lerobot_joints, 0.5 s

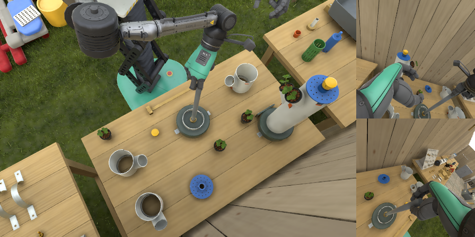R joints 107 43 -113 99 80 -107 146, 463 -268 437, 0 0 -100, -7 -100 0, 12, tips 15 34 124, 24 59 125, 6 62 125, -10 43 56, -22 41 51. L joints 46 34 -34 94 85 -54 41, 543 25 534, -18 -86 -48, -98 21 0, 46, tips 15 -16 124, 23 -77 125, 6 -77 125, -10 -40 66, -22 -39 60. Torso joints 426. Base. Camera 571 -629 1138, -16 29 -95, 88 48 0
{"right_j1.pos": 106.6, "right_j2.pos": 42.9, "right_j3.pos": -113.5, "right_j4.pos": 99.2, "right_j5.pos": 80.1, "right_j6.pos": -107.3, "right_j7.pos": 146.1, "right_grip.pos": 12, "right_thumb_x.pos": 14.7, "right_thumb_y.pos": 33.9, "right_thumb_z.pos": 124.0, "right_index_x.pos": 24.3, "right_index_y.pos": 58.9, "right_index_z.pos": 125.2, "right_middle_x.pos": 5.9, "right_middle_y.pos": 62.3, "right_middle_z.pos": 124.8, "right_ring_x.pos": -9.9, "right_ring_y.pos": 43.3, "right_ring_z.pos": 55.8, "right_little_x.pos": -21.7, "right_little_y.pos": 41.5, "right_little_z.pos": 51.1, "left_j1.pos": 46.4, "left_j2.pos": 34.2, "left_j3.pos": -34.5, "left_j4.pos": 94.3, "left_j5.pos": 84.6, "left_j6.pos": -54.0, "left_j7.pos": 40.6, "left_grip.pos": 47, "left_thumb_x.pos": 14.8, "left_thumb_y.pos": -16.5, "left_thumb_z.pos": 124.0, "left_index_x.pos": 23.4, "left_index_y.pos": -77.0, "left_index_z.pos": 125.2, "left_middle_x.pos": 6.3, "left_middle_y.pos": -77.0, "left_middle_z.pos": 125.0, "left_ring_x.pos": -9.9, "left_ring_y.pos": -40.1, "left_ring_z.pos": 66.1, "left_little_x.pos": -21.5, "left_little_y.pos": -38.8, "left_little_z.pos": 59.5, "t1.pos": 425.7, "forward.pos": 0.0, "left.pos": 0.0, "turn_left.pos": 0.0}

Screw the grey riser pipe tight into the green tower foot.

{"right_j1.pos": 109.4, "right_j2.pos": 33.9, "right_j3.pos": -121.5, "right_j4.pos": 82.0, "right_j5.pos": 103.1, "right_j6.pos": -109.3, "right_j7.pos": 169.9, "right_grip.pos": 0, "right_thumb_x.pos": 18.7, "right_thumb_y.pos": 50.9, "right_thumb_z.pos": 118.0, "right_index_x.pos": 22.4, "right_index_y.pos": 49.9, "right_index_z.pos": 122.2, "right_middle_x.pos": 5.9, "right_middle_y.pos": 54.3, "right_middle_z.pos": 121.8, "right_ring_x.pos": -10.1, "right_ring_y.pos": 43.6, "right_ring_z.pos": 55.6, "right_little_x.pos": -21.4, "right_little_y.pos": 41.5, "right_little_z.pos": 51.2, "left_j1.pos": 46.1, "left_j2.pos": 34.4, "left_j3.pos": -34.3, "left_j4.pos": 94.5, "left_j5.pos": 84.7, "left_j6.pos": -53.9, "left_j7.pos": 40.4, "left_grip.pos": 47, "left_thumb_x.pos": 14.8, "left_thumb_y.pos": -16.6, "left_thumb_z.pos": 124.0, "left_index_x.pos": 23.3, "left_index_y.pos": -77.6, "left_index_z.pos": 124.9, "left_middle_x.pos": 6.3, "left_middle_y.pos": -77.9, "left_middle_z.pos": 125.0, "left_ring_x.pos": -9.9, "left_ring_y.pos": -40.6, "left_ring_z.pos": 65.6, "left_little_x.pos": -21.3, "left_little_y.pos": -38.8, "left_little_z.pos": 59.6, "t1.pos": 427.0, "forward.pos": 0.1, "left.pos": 0.1, "turn_left.pos": 0.0}
